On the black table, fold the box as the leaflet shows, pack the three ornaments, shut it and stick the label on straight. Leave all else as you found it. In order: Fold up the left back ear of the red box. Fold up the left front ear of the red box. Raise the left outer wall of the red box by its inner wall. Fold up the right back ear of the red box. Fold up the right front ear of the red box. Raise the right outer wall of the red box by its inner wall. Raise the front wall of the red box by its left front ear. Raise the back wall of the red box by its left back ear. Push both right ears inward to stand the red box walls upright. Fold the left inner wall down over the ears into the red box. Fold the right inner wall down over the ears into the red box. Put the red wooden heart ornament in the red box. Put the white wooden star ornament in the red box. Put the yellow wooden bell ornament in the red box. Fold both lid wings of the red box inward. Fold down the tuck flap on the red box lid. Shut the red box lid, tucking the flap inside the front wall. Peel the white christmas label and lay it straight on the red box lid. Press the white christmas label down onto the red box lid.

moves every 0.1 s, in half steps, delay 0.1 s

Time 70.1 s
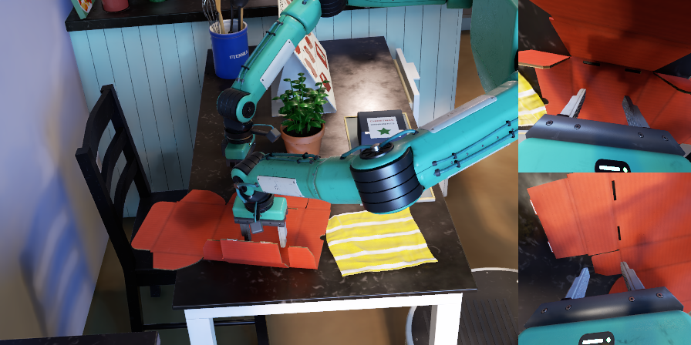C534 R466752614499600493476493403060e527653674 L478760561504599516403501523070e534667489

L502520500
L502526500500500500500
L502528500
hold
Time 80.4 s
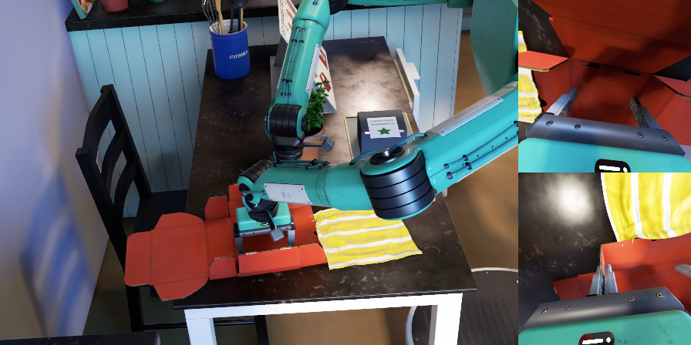C534 R494753595501600500513500401002e527651668 L478758554498599517401500485100e537665483

R494494501 L502516500
R498460502498500500500e500474502 L502520502
R493428505496500501538 L504522501500500500500
R464438515496500501500 L504524501
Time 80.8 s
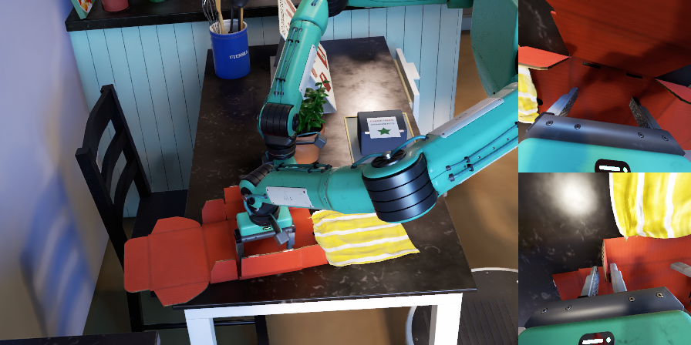C534 R491749595501600500520500402022e527649668 L477760553496598517402500478099e538666482

R435468525
R418494532496500499500
R420510535496500499500e500534498
R434526550496500499500e501538504
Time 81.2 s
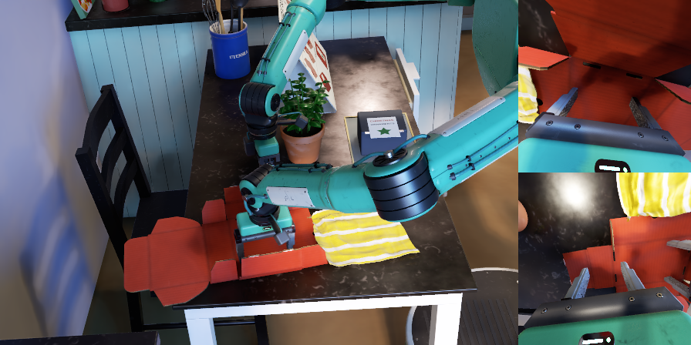C534 R476741601501600497520496402060e527650670 L477760553496598517402500478099e538666482

R448538558e504536512
R457548565496500501500
R464546562
R480528541
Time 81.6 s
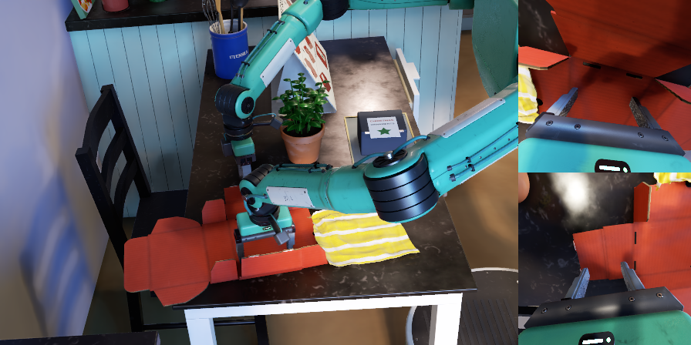C534 R465750614502600494520494402060e528659674 L477760553496599517402500478099e538667482

R494508513
R500500500500500500500
hold
R502504502500502500500
